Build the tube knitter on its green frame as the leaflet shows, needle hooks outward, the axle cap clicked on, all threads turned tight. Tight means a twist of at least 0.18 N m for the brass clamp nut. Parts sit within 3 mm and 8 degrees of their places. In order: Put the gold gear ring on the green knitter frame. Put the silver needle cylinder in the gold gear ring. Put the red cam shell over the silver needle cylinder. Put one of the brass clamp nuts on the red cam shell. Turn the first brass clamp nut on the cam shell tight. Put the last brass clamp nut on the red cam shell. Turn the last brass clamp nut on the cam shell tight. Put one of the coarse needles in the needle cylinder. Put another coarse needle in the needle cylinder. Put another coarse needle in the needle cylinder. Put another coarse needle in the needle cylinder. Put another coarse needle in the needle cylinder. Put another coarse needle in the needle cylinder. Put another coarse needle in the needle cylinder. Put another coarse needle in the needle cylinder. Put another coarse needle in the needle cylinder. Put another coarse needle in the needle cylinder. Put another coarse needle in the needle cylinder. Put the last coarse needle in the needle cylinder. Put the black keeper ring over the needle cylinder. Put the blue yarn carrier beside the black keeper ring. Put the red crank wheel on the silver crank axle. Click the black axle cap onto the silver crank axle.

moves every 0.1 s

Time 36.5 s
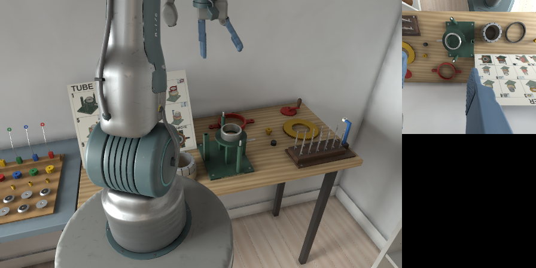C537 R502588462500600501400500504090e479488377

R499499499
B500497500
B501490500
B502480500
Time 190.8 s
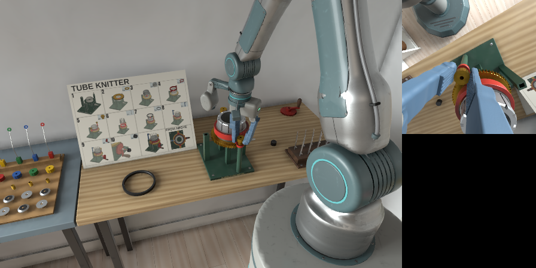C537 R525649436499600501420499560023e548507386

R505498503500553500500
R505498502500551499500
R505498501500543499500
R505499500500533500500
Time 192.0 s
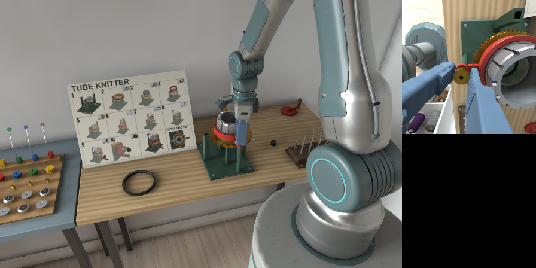C537 R528649438499600501512499599024e549507387

R504498498500527500500
R503498499500521499500
R502498498499513499500
hold
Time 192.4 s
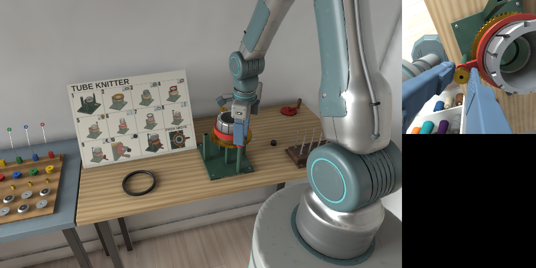C537 R529649437500600500536500593025e550507387

R500499499
hold
R500499499500500501510
R500499499500500501509
hold
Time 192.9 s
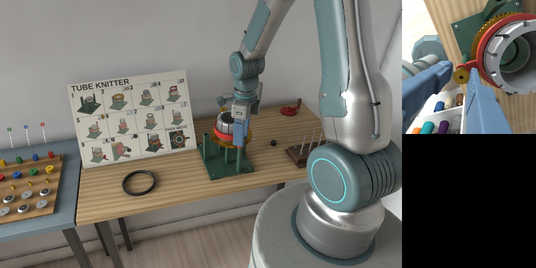C537 R529649438500600500536500593034e550507387

hold
R501497499
R501492500
R501485501
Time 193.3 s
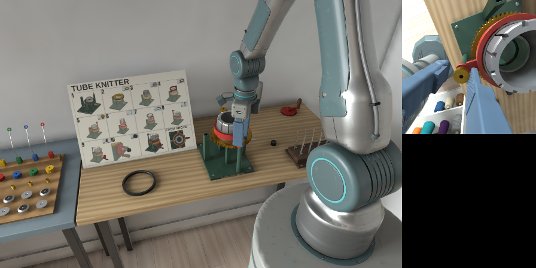C537 R529648438500600500536500593034e550506386

R502477501
R504472500
R513479501500497499500
R524490504500493499500
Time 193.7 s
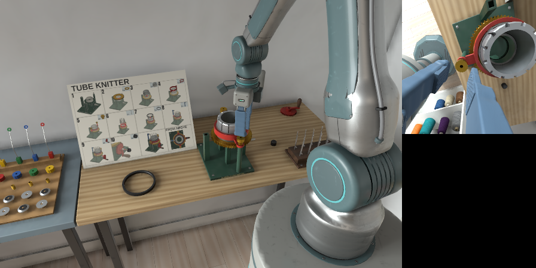C537 R531638438500600501535499594034e554503379

R539502509500488499500
R551508511500484499484
R557513510498481500500
R559516509497478501500
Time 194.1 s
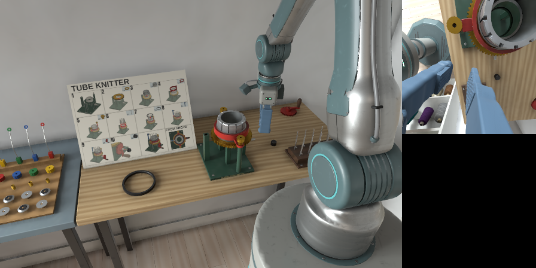C537 R550641443501600499514501599020e560504384

R561518510498478501500
R561517510500479501500
R555516509502482500500
R545516508503486499500
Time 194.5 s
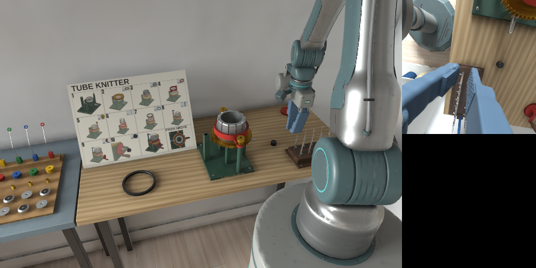C537 R575649449499600498484502599018e571508394

R529514505503491499500
R516511503502495499500
R506506501
hold
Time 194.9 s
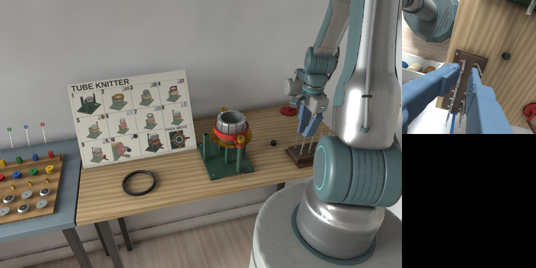C537 R583654451499600500475500597018e575511398

hold
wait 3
R499499499
hold
R499499499
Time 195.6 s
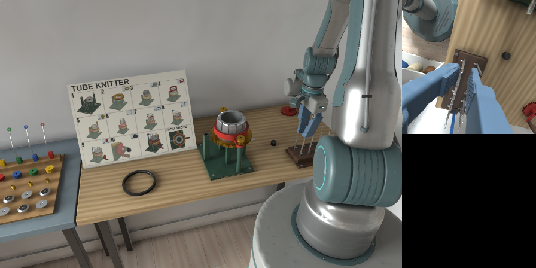C537 R583654451500600500475500597018e575511398

hold
hold
R500505498
R501513497
R502521496500501500500
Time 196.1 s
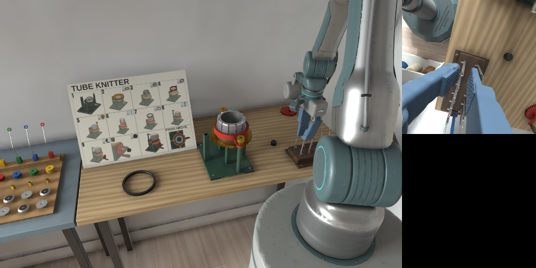C537 R583658450500600500475500597018e575512400

R502524496
R501521496
R500515496
R500507497
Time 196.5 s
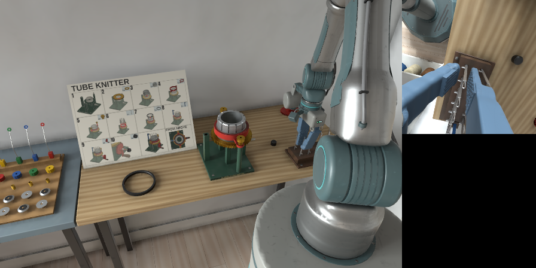C537 R584666449500600500476500597018e577517406

hold
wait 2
R500499498
R500499498500500500483
R500499498
